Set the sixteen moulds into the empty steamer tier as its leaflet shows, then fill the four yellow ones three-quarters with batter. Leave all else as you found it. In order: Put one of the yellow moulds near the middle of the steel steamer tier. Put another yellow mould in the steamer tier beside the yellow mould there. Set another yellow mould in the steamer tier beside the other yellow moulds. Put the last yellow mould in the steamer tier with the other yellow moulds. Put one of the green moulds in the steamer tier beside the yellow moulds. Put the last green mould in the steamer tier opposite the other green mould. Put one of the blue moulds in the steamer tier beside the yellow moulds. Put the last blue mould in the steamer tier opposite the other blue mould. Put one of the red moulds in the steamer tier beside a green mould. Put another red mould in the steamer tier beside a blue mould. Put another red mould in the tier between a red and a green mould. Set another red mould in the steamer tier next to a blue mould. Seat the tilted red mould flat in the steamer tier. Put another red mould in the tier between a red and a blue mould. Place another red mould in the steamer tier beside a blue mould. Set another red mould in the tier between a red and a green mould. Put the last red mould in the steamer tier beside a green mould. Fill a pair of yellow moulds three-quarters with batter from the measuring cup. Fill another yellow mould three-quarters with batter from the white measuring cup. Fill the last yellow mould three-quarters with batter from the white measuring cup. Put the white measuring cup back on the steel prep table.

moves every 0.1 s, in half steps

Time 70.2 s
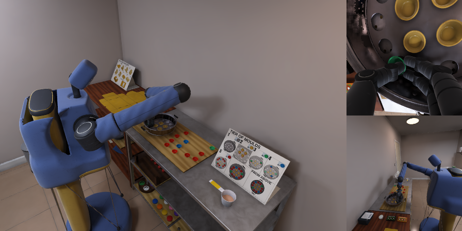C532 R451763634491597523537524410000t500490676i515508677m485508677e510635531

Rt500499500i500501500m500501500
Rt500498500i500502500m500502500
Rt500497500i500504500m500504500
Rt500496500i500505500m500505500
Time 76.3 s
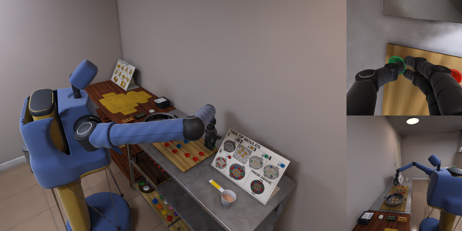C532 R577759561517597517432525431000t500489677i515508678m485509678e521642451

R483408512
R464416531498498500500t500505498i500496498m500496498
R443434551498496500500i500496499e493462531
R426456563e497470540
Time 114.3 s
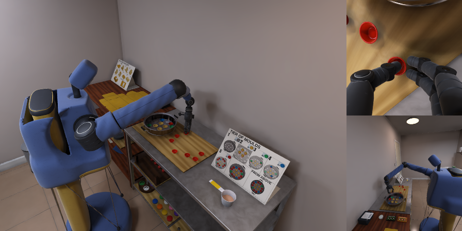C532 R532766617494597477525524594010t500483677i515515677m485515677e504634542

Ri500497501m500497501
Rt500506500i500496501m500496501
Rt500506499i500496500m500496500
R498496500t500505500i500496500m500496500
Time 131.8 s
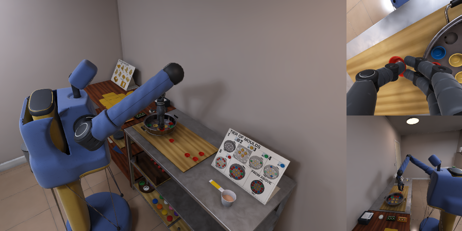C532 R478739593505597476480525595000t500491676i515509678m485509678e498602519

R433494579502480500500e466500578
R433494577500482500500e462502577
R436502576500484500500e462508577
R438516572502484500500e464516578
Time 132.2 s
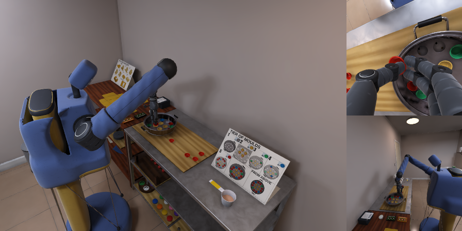C532 R464739610509597477467525591000t500491676i515509678m485509678e488602537

R450536558502488500500
R468558534500494500500
R484564515
R495552505502498500500
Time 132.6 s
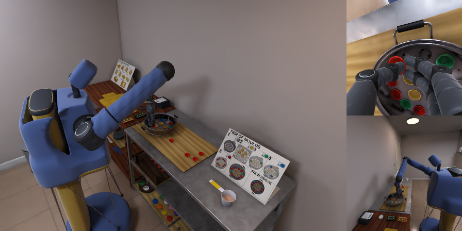C532 R459751617510597477463525589000t500491676i515509678m485509678e486610550

R498530500e508520508
R497512497
hold
hold
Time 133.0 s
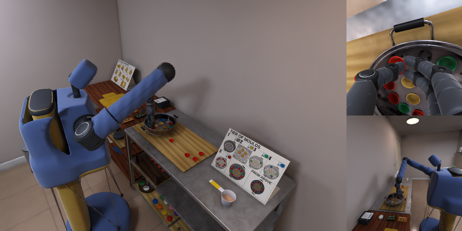C532 R459754617510597478463524589000t500491676i515509678m485509678e487612551

hold
hold
hold
R500498500
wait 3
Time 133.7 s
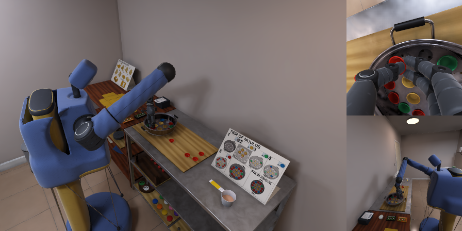C532 R459754617510597478463524589000t500491676i515509678m485509678e487612551

R496512501
R495524503
R497530505
R497528503
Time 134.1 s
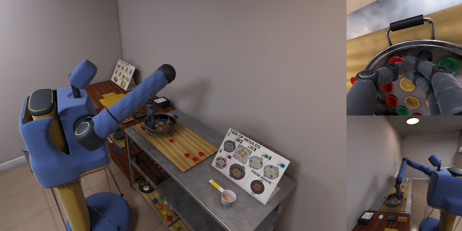C532 R459758618510597478463524589000t500491676i515509678m485509678e487615553

R498524502
R498516502
R498508500
R498502500
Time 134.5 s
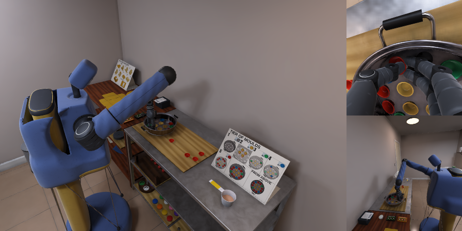C532 R459763618510597478463524589000t500491676i515509678m485509678e488618555

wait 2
Rt500502499i500498499m500498499
Rt500499500i500499500m500499500
Rt500499500i500502500m500502500
Rt500498500i500503500m500503500
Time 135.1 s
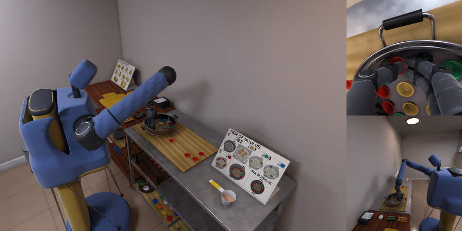C532 R459763618510597478463524589000t500489676i515509678m485509678e488619555

Rt500497500i500505500m500505500
Rt500495500i500505500m500505500
Rt500495500i500504500
hold
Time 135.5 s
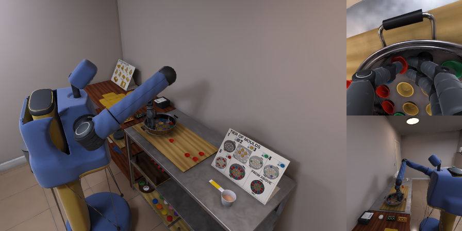C532 R459763618510597478463524589007t500485676i515514678m485514678e488619554

hold
Ri500501500m500501500
R498486502e497492497
R498466502e494478490
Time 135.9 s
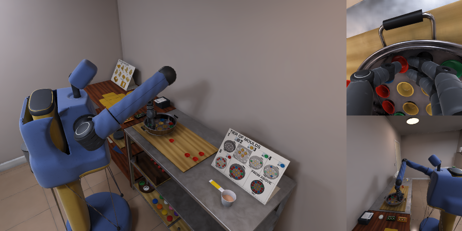C532 R459762618510597478463524589010t500483676i515516678m485515678e488618554

R498444500e491464484
R502426500500502500500e489454477
R520428504498508500500
R549444511496516499500
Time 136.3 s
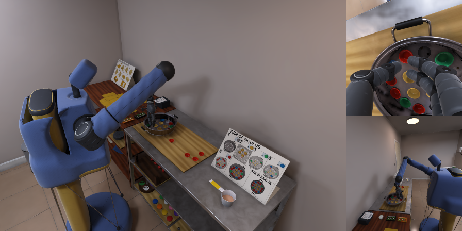C532 R461748618509597477465524590010t500483676i515516678m485516678e486608549

R574468519494524499500
R587488522492530498500e502514509
R591496523492530498500e500520518
R592498521493530496500e486510526
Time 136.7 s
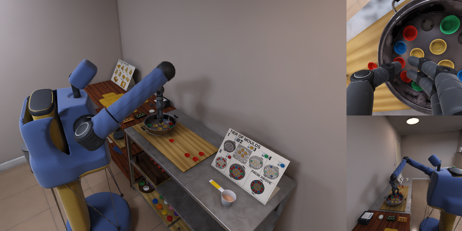C532 R479744622504596471484529594010t500483676i515516678m485516678e486610550

R582506519495526497500e478504532
R570518516497520497500e488520534
R551528512497512497500
R525536506498506498500
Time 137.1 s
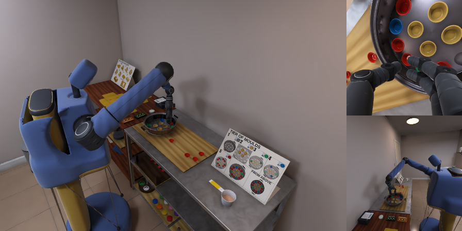C532 R495748625500594467499533594010t500483676i515516678m485516678e484613556

R505528503
R498512500
hold
hold
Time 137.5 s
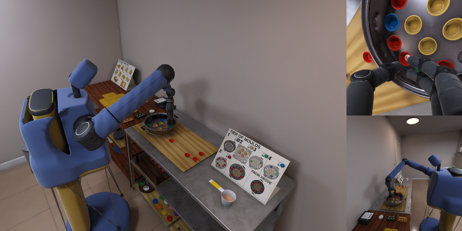C532 R495752625500594467500533594010t500483676i515516678m485516678e485616556

hold
R498512502
R498526502
R496532501
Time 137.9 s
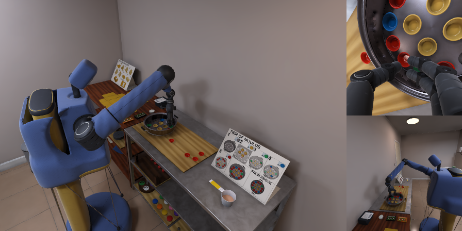C532 R495755625500594467500533594010t500483676i515516678m485516678e486618557

R498530502
R496524499
R496518499
hold
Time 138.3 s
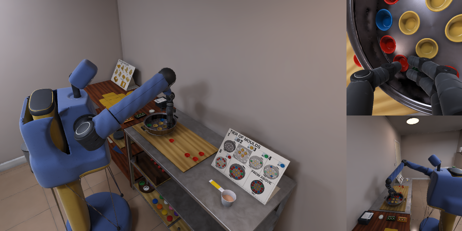C532 R495761626500594467500533594010t500483676i515516678m485516678e488622558

R498500500
hold
hold
Rt500504500i500496500m500497500
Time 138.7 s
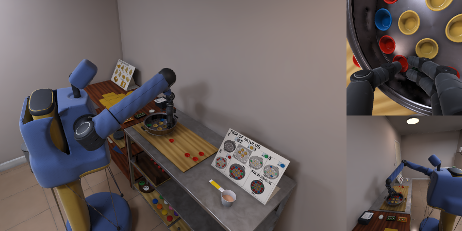C532 R495761625500594467500533594010t500483676i515516678m485516678e488623558

Rm500496500
Rt500504500i500496500
Rt500504500i500495500m500496500
Rt500504500m500496500
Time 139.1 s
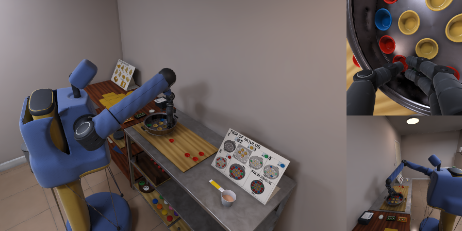C532 R495761625500594467500533594001t500488676i515511678m485512678e488623558

Rt500504500i500495500m500496500
Rt500501500i500499500m500500501
R498498500t500503499i500497499m500498499e495500505
R498498498t500504498i500497498m500497498
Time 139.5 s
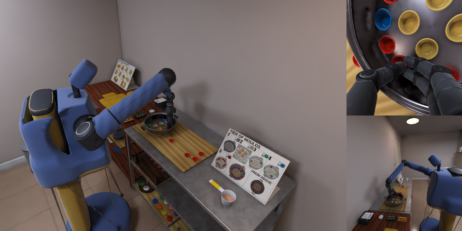C532 R495761625500595467500533595000t500491676i515508678m485509678e487622558

R497498495i500497499
R497498495t500503499
Rt500501500i500499500m500500501
hold
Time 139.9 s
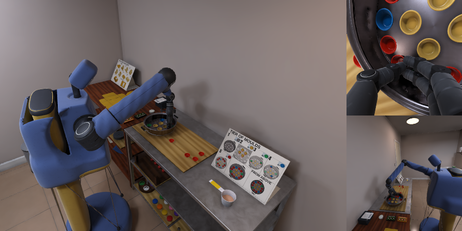C532 R495761625500595467500533595000t500493675i515507678m485508677e488622558

Rm500499500
Rt500502499i500498499m500498499
Rt500503499i500497499m500497499
Rt500500499i500500499m500500499
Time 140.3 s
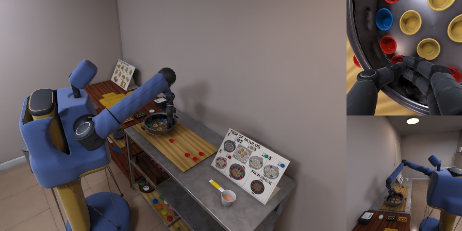C532 R495761625500595467500533595000t500493676i515507677m485508677e488622558

Rt500494500i500505500m500505500
Rt500490501i500509501m500508501
Rt500491501
hold
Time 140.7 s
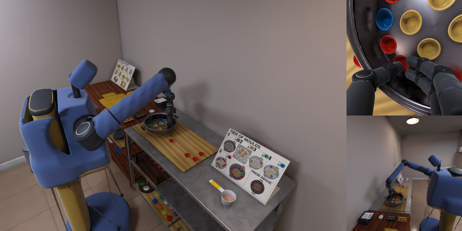C532 R495761624500594467500533594007t500485676i515514678m485514678e488622558

hold
hold
R498492500
R498472500
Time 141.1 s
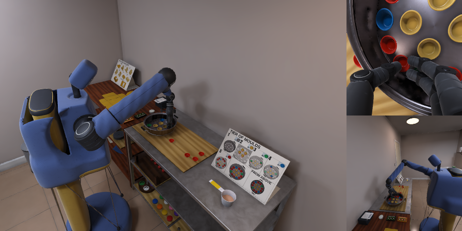C532 R495761624500594467500533594010t500483676i515516678m485515678e488622557

R498448500500498500500
R496428499500494500500
R497422495500488500500e476448488
R496434489502478500500e474446486
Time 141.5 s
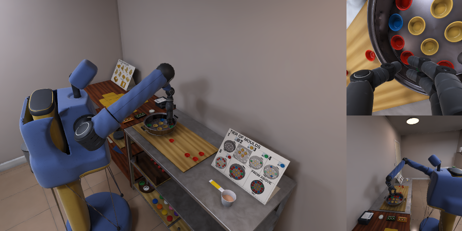C532 R495747624502595468496532595010t500483676i515516678m485515678e484612554

R497450485502468500500
R497464477502464500500
R496472472502462500500
R497480469502462500500
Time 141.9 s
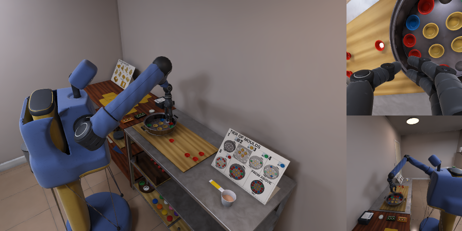C532 R495739619510595471471530591010t500483676i515516678m485515678e481601548

R498486465500464500500
R498492465502464502500e496470470
R497494467502462502500e499470467
R495494466502462502500e504476466
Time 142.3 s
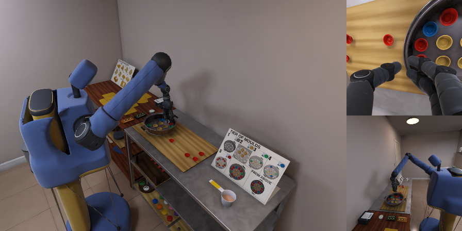C532 R495737612517596476446529579010t500483676i515516678m485515678e480593540

R495498466502464500500e504480464
R498498465502464500500e505480462
R498496465502462502500e505480460
R498496465502462502500
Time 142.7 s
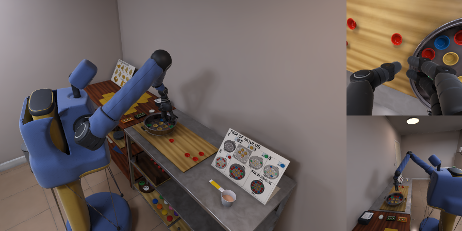C532 R495737604521596483426528561010t500483676i515516678m485515678e481588531

R498498465502462502500
R498498465502464502500e519494451
R496500462500464502500e540512443
R497502460500464502500e540516439
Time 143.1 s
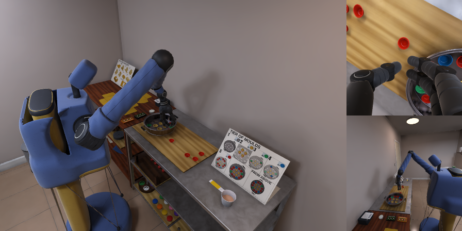C532 R495737596524597490411526537010t500483676i515516678m485515678e485586519

R499506459500464502500e527506445
R497514458500468502500
R497526460500474502500e541526454
R496538472500484502500e557552466
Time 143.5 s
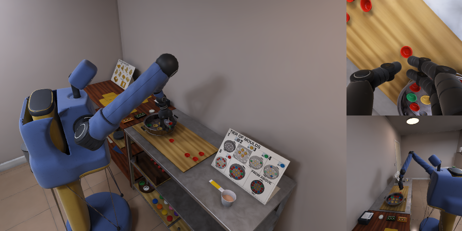C532 R495741587524597496404525515010t500483676i515516678m485515678e491588508

R499540485
R499524494500500500500
hold
hold
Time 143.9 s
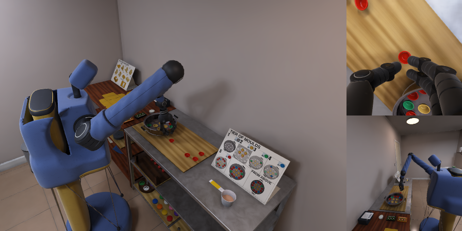C532 R495747585524597497404524512010t500483676i515516678m485515678e496594507

hold
R500520502
R500540502
R500550502
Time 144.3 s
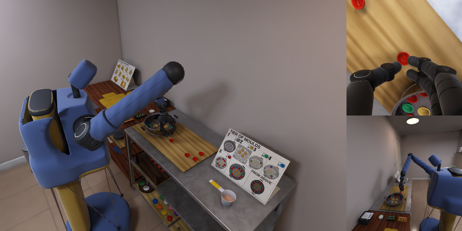C532 R495751585524597497404524513010t500483676i515516678m485515678e498598509

R500550502
R498548502
R495546503e527550514
R497538503e532554505
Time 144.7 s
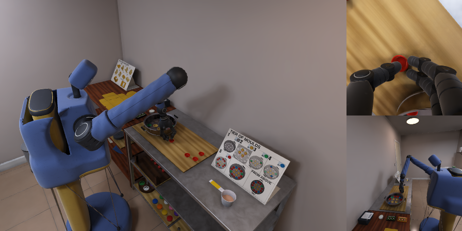C532 R495762585524597497404524513010t500483676i515516678m485515678e503607513

R498528502e529550498
R498514502
hold
hold
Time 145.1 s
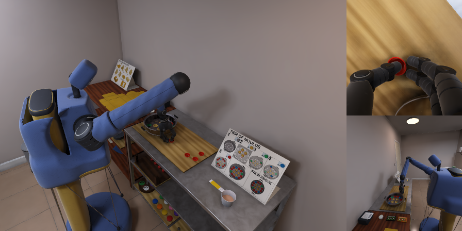C532 R496766586524597497404524513009t500483676i515515678m485514678e506612513

Rt500504500i500496500m500496500
hold
Rt500504500
Rt500504501i500496501m500497501
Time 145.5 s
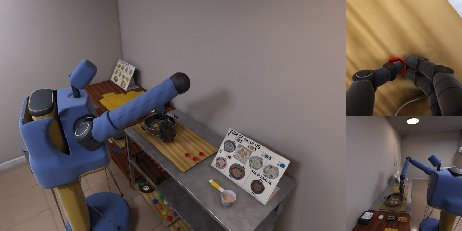C532 R496766586524597497404524513002t500487676i515511677m485510677e506613513

Rt500504501m500497501
Rt500504500i500497501m500497501
R498486500t500503498i500499499m500499499
R498462500t500504497i500498498m500498498
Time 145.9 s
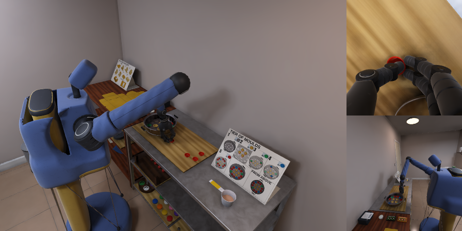C532 R496765586524597497404524513000t500489677i515508678m485508678e506612512

R498436500
R498418502t500505498i500496499m500496499e478448468
R496408509e471444475
R493406523e469448485
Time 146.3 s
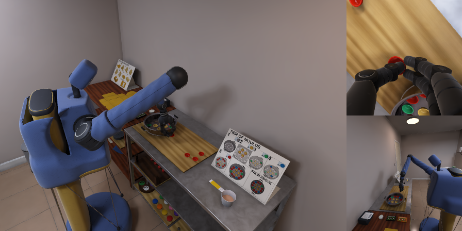C532 R495749586524597497404524513000t500490676i515508678m485508678e501601506

R491422547e469462511
R489448573e471480545
R485474591e478500571
R484490599e479510581
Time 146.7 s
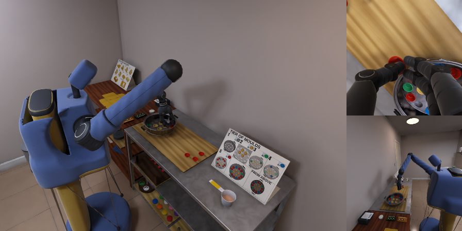C532 R494737601524597497404524513000t500490676i515508678m485508678e495595515

R482498598e477516583
R482500596e475520581
R482496596e474520580
R484496599e472522580
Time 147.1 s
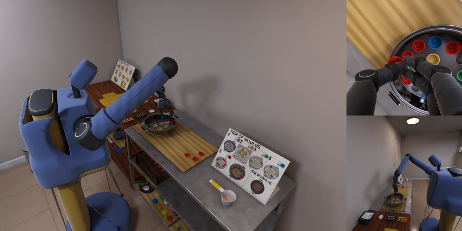C532 R491737622524597496404524513000t500490676i515508678m485508678e488598533

R484498599e470524579
R484500599e467526581
R482504596e466530578
R483516594e465540580
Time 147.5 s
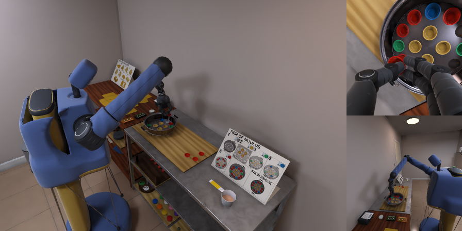C532 R488737644523597496404524513000t500490676i515508678m485508678e481603551

R487534577
R491554549
R495560523
R499552506
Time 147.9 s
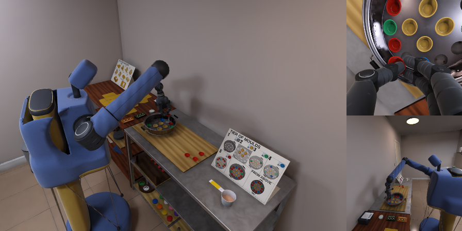C532 R486748656524597496404524513000t500490676i515508678m485508678e477613563

R498532498
hold
hold
hold
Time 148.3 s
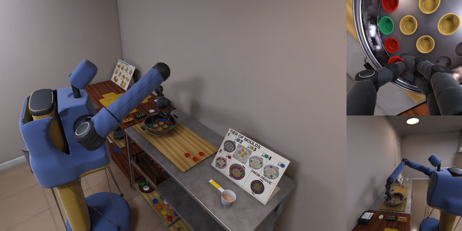C532 R486752656524597497404524513000t500490676i515508678m485508678e479616564

hold
R500512502
R500526502e514534509
R500532502e525548506
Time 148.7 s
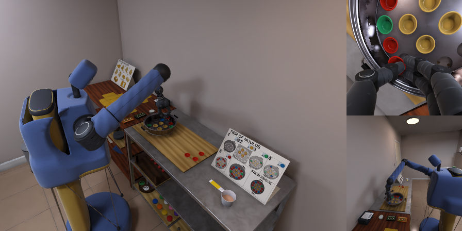C532 R486755656524597497404524513000t500490676i515508678m485508678e480619565

R500528502e520540504
R498522500e511528507
R498514500
R498508500
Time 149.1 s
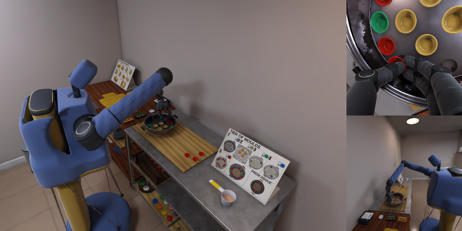C532 R486761657524597497404524513000t500490676i515508678m485508678e483625565

hold
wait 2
Rt500502499i500498499m500498499
Rt500499500i500499500m500499500
Rt500498500i500502500m500502500
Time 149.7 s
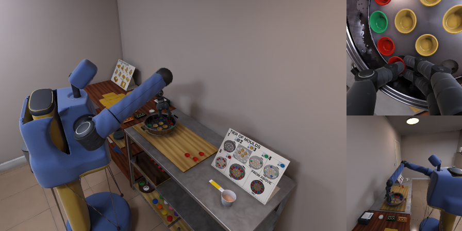C532 R486761657524597497404524513000t500488677i515508678m485508678e483625565

Rt500498500i500503500m500503500
Rt500497500i500505500m500505500
Rt500495500i500507500m500506500
Rt500496500m500505500
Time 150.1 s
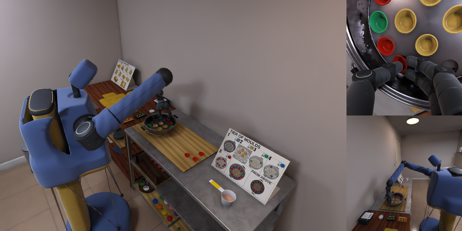C532 R486761657524597497404524513007t500484677i515513678m485513678e483625565

hold
Rm500502500
hold
R498484500
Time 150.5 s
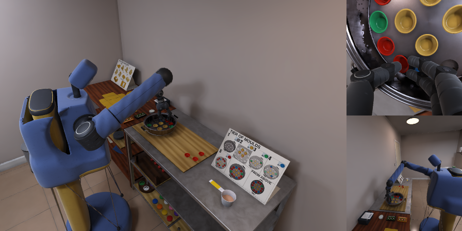C532 R486761657524597497404524513010t500483677i515516678m485516678e483625565

R498462500
R498436498
R499416496
R504412480e493446468
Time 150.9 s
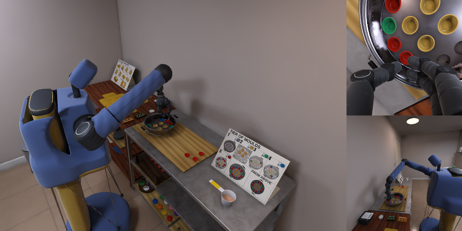C532 R486747656524597497404524513011t500483677i515516678m485516678e482618562

R514424456
R524446430
R532476413
R534496405e544484424
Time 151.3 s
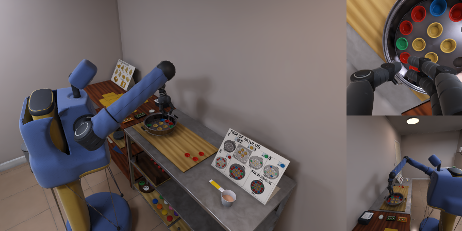C532 R492738640524597497404524513011t500483677i515516678m485516678e487608547

R534502403e540486423
R532500405e541490421
R532502407e539494421
R534502405e537494418
